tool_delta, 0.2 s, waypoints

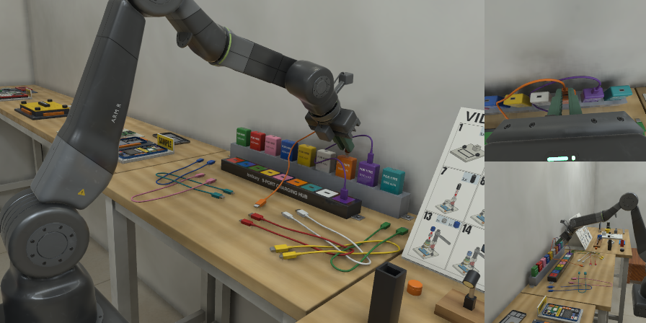R 260 253 985, 52 71 48, 68 0 -73, 11. Base. Camera 385, 1 29 96, 100 -4 0

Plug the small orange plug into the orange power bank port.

R496500504500500500489 B500500500
